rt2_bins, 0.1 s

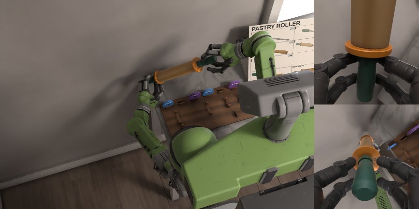R 555 -45 348, 41 60 -68, -53 -45 -72, 29, tips 18 -23 146, 18 22 146, -18 23 146, -18 -23 146. L 682 151 129, 84 -54 0, -39 -61 -69, 22, tips 18 20 145, 18 -18 146, -18 -19 146, -18 19 146. Base. Camera -333 400 1710, 48 -12 -87, -30 -95 -3

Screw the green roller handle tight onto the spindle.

0 128 128 128 119 115 144 197 128 128 128 128 128 128 128 128 128 128 128 128 128 128 128 128 128 128 240 128 128 128 128 128 128 128 128 128 128 128 128 128 128 128
